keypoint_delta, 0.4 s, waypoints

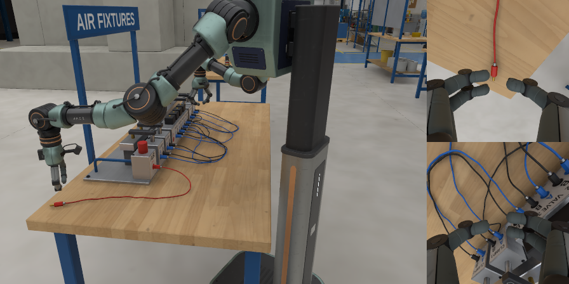R -70 452 1677, 0 100 0, -84 0 -54, 23, tips 0 -21 129, 12 19 131, -12 19 131. L -496 522 946, 0 100 0, 32 0 -95, 22, tips 0 20 130, 12 -19 130, -12 -19 131. Base. Camera 584, 0 37 93, 100 1 0

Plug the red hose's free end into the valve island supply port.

R498502502503499502496499497t500500500i500500500m500501500 L498501503501499495498500503t500500500i500500500m500500500
